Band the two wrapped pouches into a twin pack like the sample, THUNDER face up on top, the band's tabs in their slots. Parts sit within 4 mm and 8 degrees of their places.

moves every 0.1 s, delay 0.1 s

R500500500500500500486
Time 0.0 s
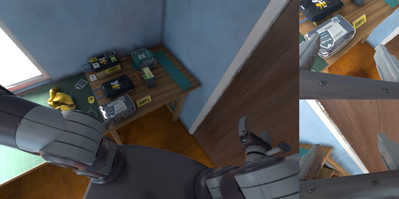C557 R614647314543527586583526451094e591563263 L446651326531556577593497464094e430550281

R502502501500501504500 L502501502499503500500
R504506502501503511500 L506503504497507500500
R507511505502507522500 L513506508495512500500
R510516507502511532500 L518508512493518500500
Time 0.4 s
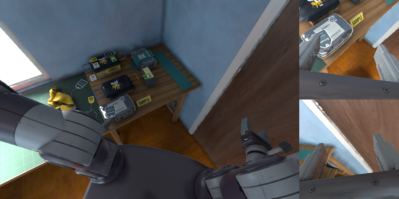C557 R615649315542530586578535449080e592563264 L448652327536558573591496458094e430550283

R513518508503516538500 L526510517490524501500
R514519508504521542500 L533512521488528502500
R513519508504525543500 L540512524489529504500
R512517507504527542500 L544510524491528506500
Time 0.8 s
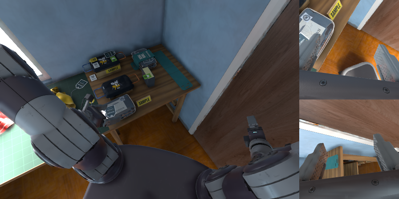C557 R621656318540549578533571438080e594560269 L460657334556568547571489430094e434549297

R510514506504530540500 L546507522493526507500
R509512506505532539500 L547505519495523507500
R507511506505534538500 L549504515497521507500
R505509506505536535500 L550503511498519506500
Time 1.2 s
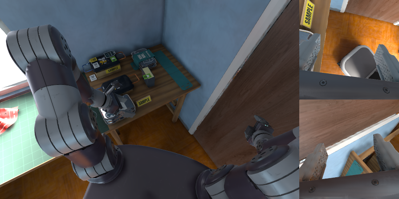C557 R624663321538566565463575445080e593557275 L479661343561578518543487411094e447549312

R502506506504538533500 L551502508500517505500
R499504507504540532500 L551501505501516505500
R497503507505541530500 L552500501501515504500
R495502507505542528500 L552499497501514504500
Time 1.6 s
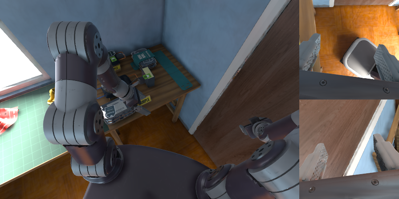C557 R624666325533581548410542492080e590553283 L502662346555583501518489402094e467550318

R493501507504542526500 L551498493502513503500
R490500507503543525500 L551497490503512502500
R486498508503544524500 L551497486503512502500
R483497509503545523500 L550497484503511501500
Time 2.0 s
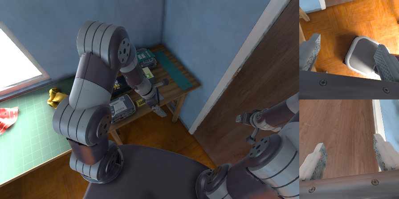C557 R620666328527590533414507550080e586551287 L524662342550586494501493400094e481550316

R482496508502542520500e488499505 L545496482503510501500e517501496
R483496507501536516500e487502502 L537496483502508500500e523500492
R482496506500532513500e492502501 L532497482502507500500e519501492
R479494507499536513500 L533496480502507500500
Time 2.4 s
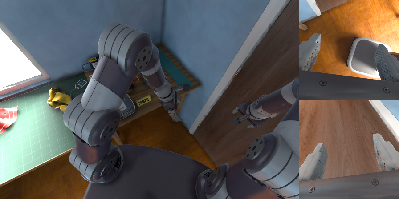C557 R613664332519596523453488588080e581550289 L540660335548587491488496401094e491549313

R474493508498542515500 L536496476502508499500
R472492508497544515500 L535495476502508499500
R471492507497541514500 L530496477502506499500
R475492506497534511500 L522497481501505499500
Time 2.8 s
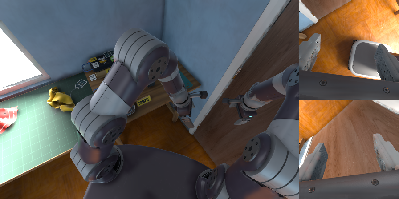C557 R604661335510599512506488599080e578549291 L553659327546588489479499402094e497550308

R481494504498524508500 L515497486
R488496502498514505500 L508497492500502499500
R494498500499506502500 L503498496
hold
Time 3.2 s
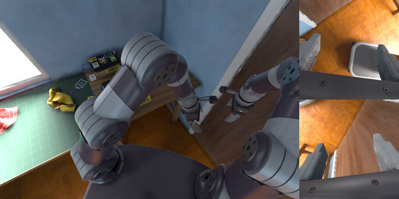C557 R597659336502600506537494593080e575549293 L559658322547588488475500403094e501550305

hold
hold
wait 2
R498498499 L497498499
hold
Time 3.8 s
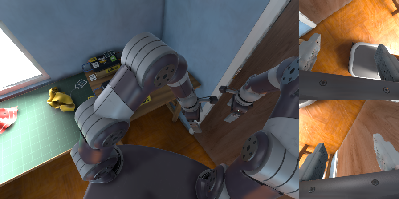C557 R597659336502600506537494593080e575549293 L559658322547587487475500403094e501550305

hold
hold
R499499499
B502499503
B508496510
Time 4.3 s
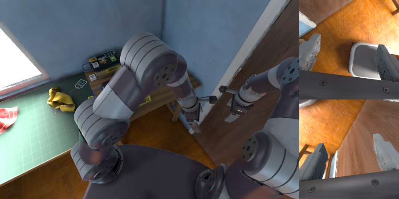C557 R597659336502600506537493593080e575549293 L559658322547587487475500403094e500550305

B517493519
B526489529
B534486539
L501501503 B541483549
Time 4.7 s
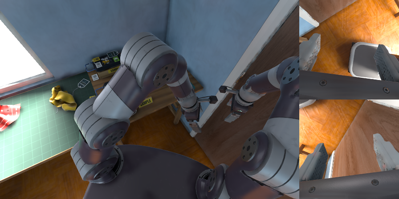C557 R597659337502600507537493593080e576549294 L559658322547587488475500403094e501550307

B547481556
B554479563
B559478569
B563477574
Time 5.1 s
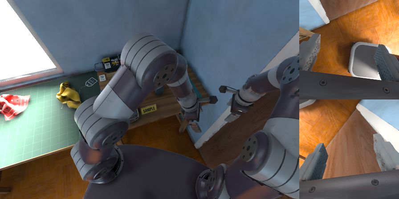C557 R597659336502600506537493593080e576549298 L559658322547587488475500403094e501550309

B566475578
B568475579
B570474580
B568475579
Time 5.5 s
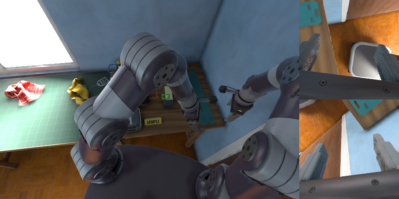C557 R597659336502600506537494593080e575549293 L558658322547587488475500403094e500550306

B566475578
B564477575
B560478569
B554479563
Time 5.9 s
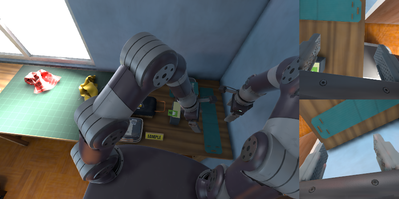C557 R596659336502600506537494593080e575549296 L558658322547587487475499403094e500550307

B549480558
B542483550
B534486541
B526489531
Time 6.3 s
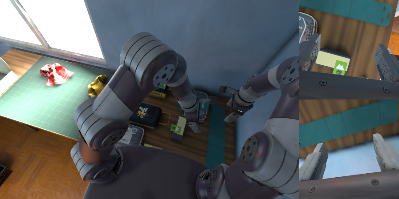C557 R596659336502600506537494593080e574548292 L558658321547587487475499403094e500550304

B518492522
B509496511
hold
hold
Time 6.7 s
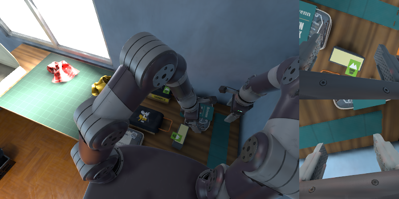C557 R596659335502600506537494593080e574548291 L558658321547587487475499403094e500550303

hold
hold
hold
hold
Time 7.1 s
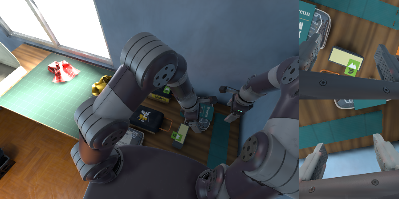C557 R597659336502600506537493593080e575549293 L559658322547587488475500403094e501550306

hold
hold
R503503502499500500500 L507503496
R510508507 L517509494500501500500
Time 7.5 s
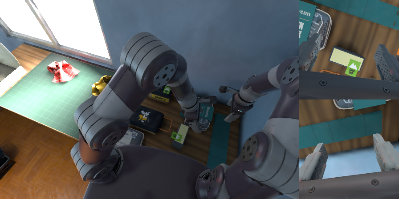C557 R597659336502600506537494593080e576549293 L559658322547587488475500403094e501551305

R518514512498500501500 L531516491500503500500
R525519514497500501500 L541521486499504500500
R531525517496500501500 L549526480499504499500
R535529519496500501500 L553529477500503499500
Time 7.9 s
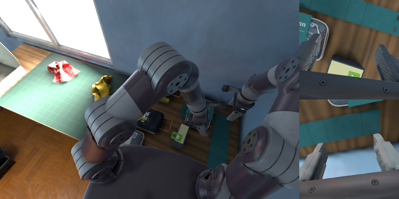C557 R604665341501600503537497593080e581555299 L571665318546588485472499404094e510557305

R536532518496500501500 L554531474500504499500
R536532517496500501500 L553530473500504498500
R531529514496500501500 L547528474499503498500
R525525510497500501500 L540525476499503498500
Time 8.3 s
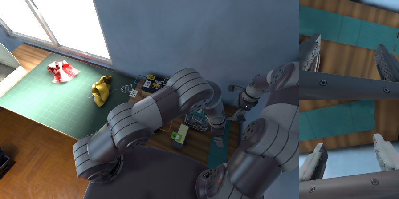C557 R618678348498600496537505593080e592573308 L592678308545588482466499406094e525573301

R518519507498500500500 L529518481
R512512504 L519512486
R505505502 L509505492
L502501497500501499500
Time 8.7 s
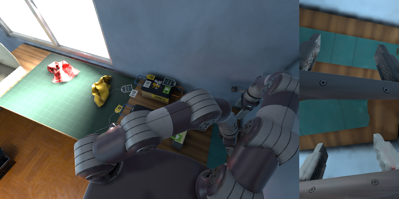C557 R626687352496600492537509593080e597586312 L605686300545587480464498407094e532585297

hold
R499499499500500500500
hold
hold
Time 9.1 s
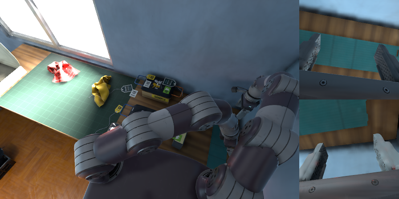C557 R627687352497600492537509593080e598587312 L606687300546587480463498407094e533586297

L499499499
R498502499e500505500 L499503499e501505500
R498509499e500512501 L499510499e501511500
R499517499e501519501 L498517499e501518500
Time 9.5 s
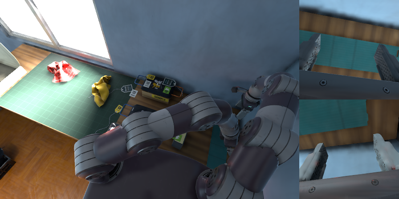C557 R627688352497600492537509593080e598587312 L606687300546587480463498407094e533587297

R500522500e502524501 L498522499e501523500
R499523500e501525501 L499523499e501524500
R499518500e500521500 L499519500e500521500
R499518499e500521500 L498519499e500521500
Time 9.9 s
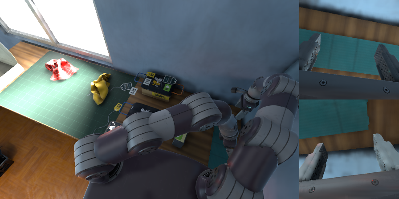C557 R627689352497600492537509593080e598588312 L606689300546587480463498407094e534588297

R499519499e501522500 L498520499e500522500
R499520499e501522501 L499520499e500522500
R499518499e500521500 L499518500e500520500
R498518499e500521500 L498518499e500520500
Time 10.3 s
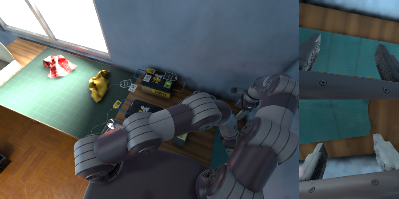C557 R628689352497600492537509593080e598589313 L606689300546587480463498407094e534589297

R498519499e500522500 L498520499e500521500
R499519500e501522501 L499519499e500521500
R499515499e500519500 L499515500e500518500
R499507499e500511499 L499507500e499511499
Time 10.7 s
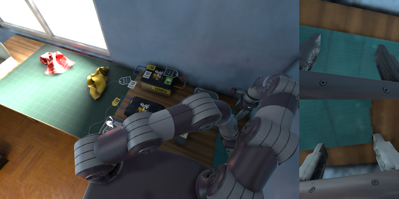C557 R627689352497600492537509593080e598589313 L606689300546587480463498407094e534588297

R499501499
hold
hold
hold
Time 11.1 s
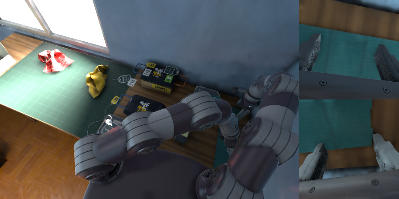C557 R628687352497600492537509593080e598587312 L606687300546587480463498407094e533586297

R500505503 L499506500500499500500
R501510505 L498511502
R501514505 L498513502
R500513503 L498511501
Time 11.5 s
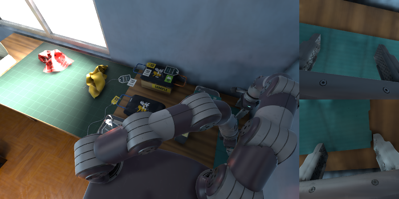C557 R628690354497600492537509593080e598590313 L606689300546587480463498407094e534588298

R499511501 L498510500
R499509499 L499507500
R498509497 L499506500
R497508495
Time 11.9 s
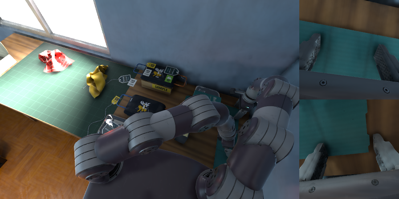C557 R629693356497600494537507593079e600593315 L607693302547586481464499407094e536592299

R496507493
R495505491
R495499491496500501500
R495493491
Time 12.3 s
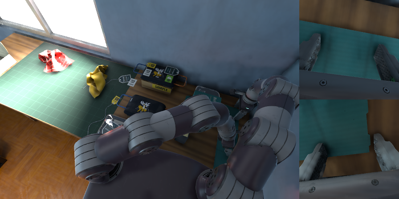C557 R629693354498600495537505593082e599591314 L607693301547586481464499407093e535591298

R496486492
R495481490
R493478485
R491477480
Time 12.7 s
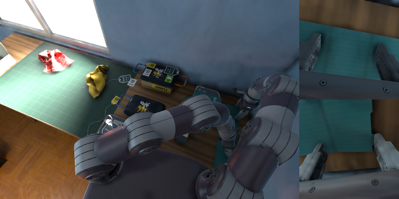C557 R628687352498600494537506593082e598583311 L606693301547586481464499407093e535591298

R488480474
R486485469
R484493465
R483500464
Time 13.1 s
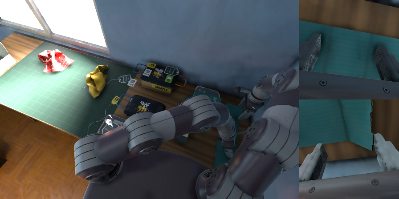C557 R625677344499600496537504593082e595571305 L607693301547586481464499407093e535591298

R484508466
R486511471
R491507483
R495498494 L498504499
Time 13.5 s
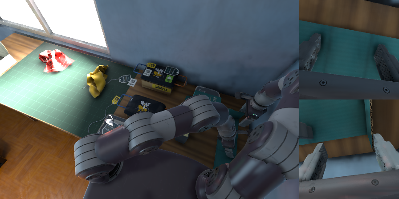C557 R622675335499600497537503593080e594565301 L607693302547586481464499407094e536592299

R494484499 L494497501
R491472498 L489486502
R489470495 L483471504
R489477494 L481462505
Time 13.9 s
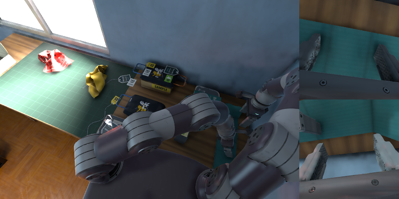C557 R618669333497600493537508593080e590562299 L604691301546587481464498407094e533588298

R493487496 L483466505500500500500
L487475503
R500500499 L493487502
hold
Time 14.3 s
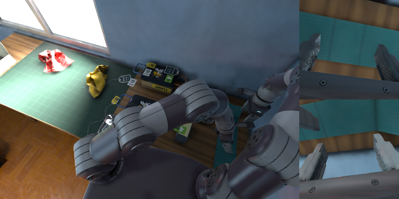C557 R616663332497600492537509593080e588558297 L599678304547586481464499407094e528576299

L498499499
hold
B499501500
B492505502
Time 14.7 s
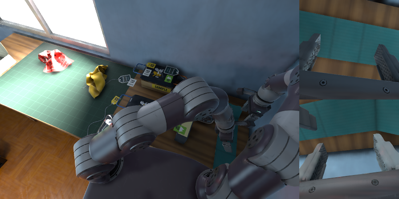C557 R616664332497600492537509593080e588558297 L598677304546587481464498407094e527574299

B480513506
B466521510
B458525513
L496498497 B456526513
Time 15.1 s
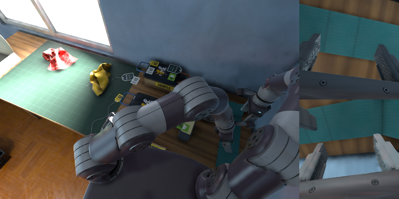C557 R615664331497600491537509593080e584557293 L597677303546587480464498407094e523574296

B463523511
B475516507
B490507503
hold
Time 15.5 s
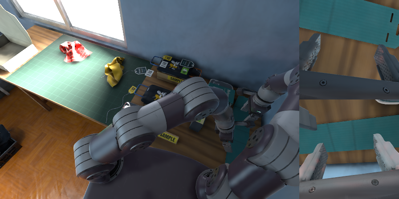C557 R617663333497600492537508593080e590558299 L599676305546586481464499407094e529575301

hold
hold
hold
hold
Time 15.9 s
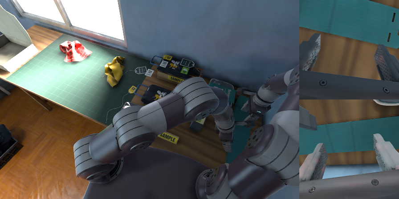C557 R616664332497600491537509593080e588558296 L598677304546587480464498407094e527575299

hold
hold
hold
hold
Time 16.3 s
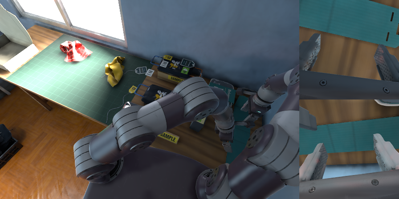C557 R616664332497600492537509593080e588558297 L598677304546587480464498407094e527575299

R498498499500500500514 L498498500500499500460
R499498500500497500500 L493492505500496500460
R499499502500494500500 L488484512500493500460
R498499504500489499500 L479474521501487500460
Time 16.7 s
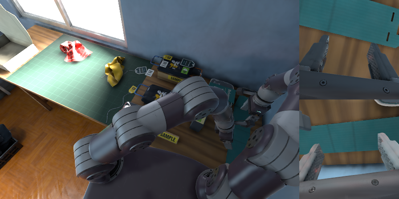C557 R616664332497600492535509593094e588558297 L597676305546587481466498406054e527573300

R497498505500485499500 L470468529501481501460
R496497506501480500500 L457469536501474501486
R494497507501476500500 L447477539501469500500
R492498507501473499500 L439486538501466500500
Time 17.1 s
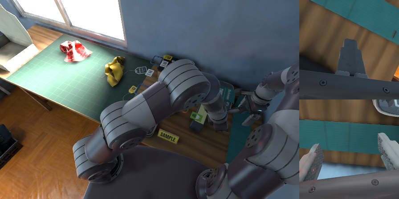C557 R615663335500600492511508599094e586558298 L583663318550587497496499400000e512557301

R489498507500472499500 L434492534500465501500
R486498509500469500500 L430498530500465501500
R483497510501465500500 L429502525501465501500
R478498511502460500500 L431505517501465501500
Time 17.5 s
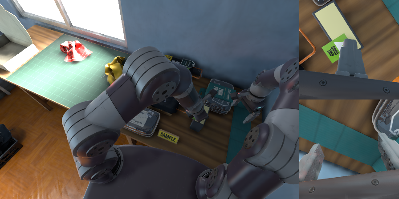C557 R612663338503600492475508596094e584557300 L561660331547586518538499408000e499554298

R474498511502456500500 L434506510500466501500
R473498510501459500500 L443505505500470501500e472504482
R474499509500463500500 L454503502500474501500e487494491
R475500509500466501500 L461500501501477500500e496488497
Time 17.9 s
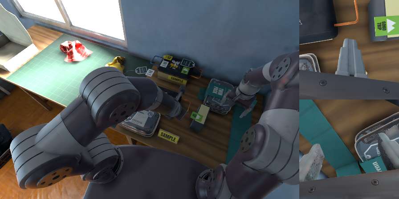C557 R603662343507600498425507566094e578555301 L535662337533587537576499435000e482557289

R471500509501462501500e494499502 L459500498501475500500e500485499
R463499510502455502500 L453500495500471501500
R454499510501449501500 L449501490500468501500
R450500511501447501500 L450500487500467501500
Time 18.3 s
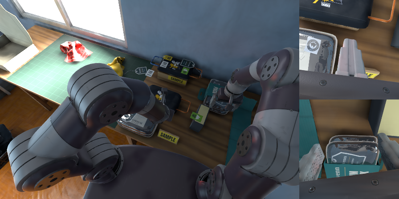C557 R587663347506600503400505507094e569554301 L515663336515587548596499471000e479552287

R447501511500447502500 L455500486500467500500
R446502510500447502500 L459501486500468500500
R444503509500447503500 L463502485500469501500
R441503508500446503500 L466503485500469501500
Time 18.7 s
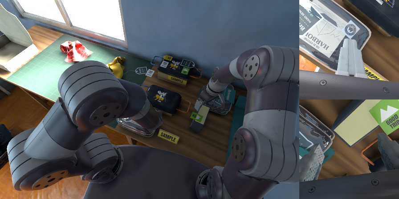C557 R569664351502600506418505443094e562554303 L499663331496586550599499511000e478550286

R438503508499446502500 L469504485499469501500
R437503508499447502500 L473505486499470500500
R436504508499447502500 L476505486500471500500
R435505508498447502500 L478506487500473501500
